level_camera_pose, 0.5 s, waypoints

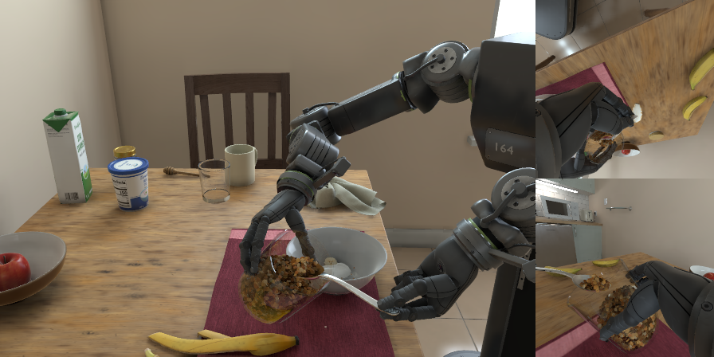R 15 399 604, 13 78 -62, -87 -22 -45, 81, tips 14 -13 102, 17 89 104, 3 88 105, -11 86 102, -24 77 91. L 134 372 467, -96 12 -23, -6 -96 -27, 0, tips 12 -34 104, 19 -40 105, 5 -44 104, -9 -36 47, -18 -35 43. Camera 539, -1 40 92, 100 2 0
R504600401513578438413478455081t500500500i500500500m500500500r500500500l500500500 L533593367404512477494404473000t500500500i500500500m500500500r500500500l500500500

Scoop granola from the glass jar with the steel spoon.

R504599401513578438413479455074t497528503i501475503m501485500r501495501l500502499 L533593367404513476494404474000t510463475i493522486m498519486r500501501l501501501
